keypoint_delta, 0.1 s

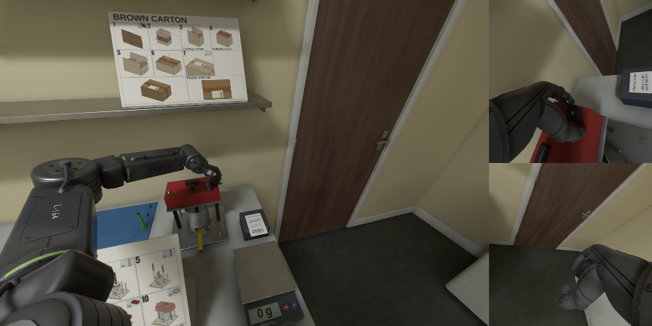R 453 280 157, 0 100 0, 50 0 87, 17, tips 14 19 90, 14 60 91, 5 37 63, -9 34 55, -18 33 50. L -135 462 577, -2 100 -3, -46 -3 -89, 44, tips 12 -12 105, 20 -69 105, 5 -69 105, -8 -34 51, -18 -33 46. Base. Head 30 31. Camera 715, 0 52 85, 100 0 0

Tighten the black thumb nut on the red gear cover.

R500500500503500504498500496t500500500i500500500m500500500r500500501l500500500 L500498499542503505466499506t500497500i500504500m500504500r500500505l501501504 B500500500 E499500
